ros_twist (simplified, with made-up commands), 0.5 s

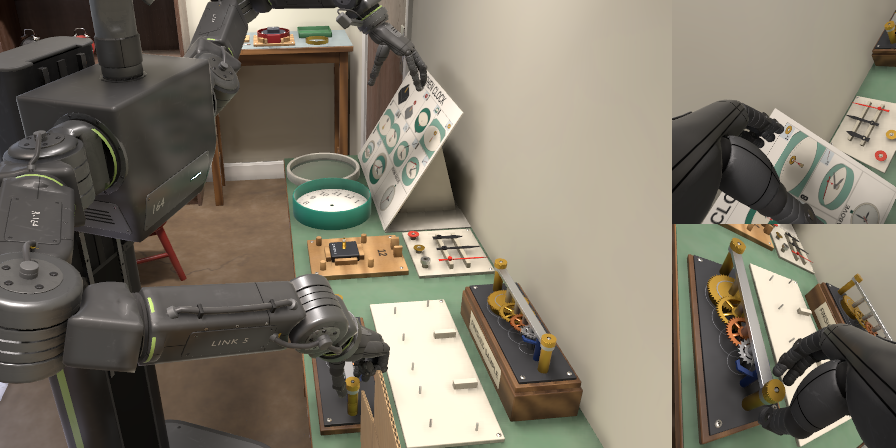R 478 -177 77, 0 0 -100, 33 94 0, 30, tips 13 18 105, 20 61 105, 5 60 105, -8 34 56, -18 33 50. L 380 423 313, 0 0 -100, -100 0 0, 81, tips 13 10 103, 18 -89 104, 3 -90 105, -11 -90 102, -24 -88 86. Base. Camera 674 -824 694, -28 83 -48, 95 32 0

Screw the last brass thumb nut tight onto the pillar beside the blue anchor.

right_twist: {linear: {x: -0.001, y: 0.004, z: -0.002}, angular: {x: 0.01, y: 0.00, z: -0.05}}
right_gripper: {position: 0.013}
right_thumb: {thumb_x: 0.000, thumb_y: 0.017, thumb_z: 0.000}
right_index: {index_x: 0.000, index_y: -0.022, index_z: 0.002}
right_middle: {middle_x: 0.000, middle_y: -0.018, middle_z: 0.000}
right_ring: {ring_x: 0.000, ring_y: 0.000, ring_z: 0.000}
right_little: {little_x: 0.000, little_y: 0.000, little_z: 0.000}
left_twist: {linear: {x: 0.000, y: 0.000, z: 0.000}, angular: {x: 0.00, y: 0.00, z: 0.00}}
left_gripper: {position: 0.081}
left_thumb: {thumb_x: 0.000, thumb_y: 0.000, thumb_z: 0.000}
left_index: {index_x: 0.000, index_y: 0.000, index_z: 0.000}
left_middle: {middle_x: 0.000, middle_y: 0.000, middle_z: 0.000}
left_ring: {ring_x: 0.000, ring_y: 0.000, ring_z: 0.000}
left_little: {little_x: 0.000, little_y: 0.000, little_z: 0.000}
cmd_vel: {linear: {x: 0.000, y: 0.000}, angular: {z: 0.000}}
